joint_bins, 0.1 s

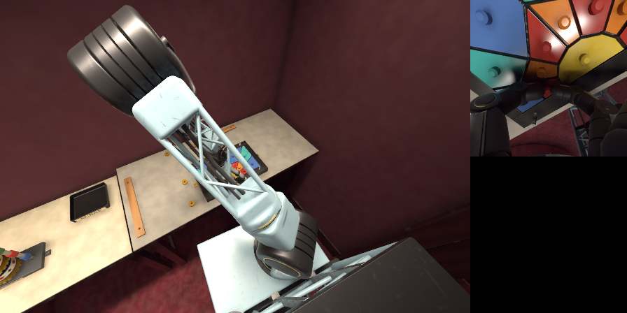R joints -43 38 -39 139 68 24 68, 470 52 886, 0 -1 -100, -56 -83 1, 9, tips 0 -18 157, 30 126 155, 0 14 160, -30 123 158. Torso joints 560. Base. Head -24 52. Camera 9 173 1705, 57 -25 -79, -40 -92 0

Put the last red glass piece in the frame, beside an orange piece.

128 128 128 128 128 128 128 18 128 127 128 128 128 128 128 129 128 128 127 129 128 128 128 128 128 128
